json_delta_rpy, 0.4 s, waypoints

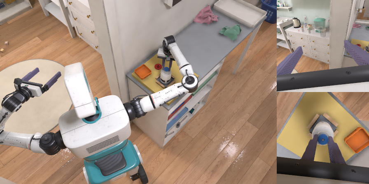R 327 -576 178, 0 0 -100, 63 78 0, 31. L 373 133 477, 70 -66 -29, -66 -75 9, 128. Base. Camera -515 -32 1413, 51 -20 -84, -41 -91 -4

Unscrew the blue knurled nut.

{"right": {"position": {"x": 0.1, "y": 1.0, "z": 0.0}, "grip": 0.33}, "left": {"position": {"x": -0.1, "y": 0.1, "z": 0.0}}}
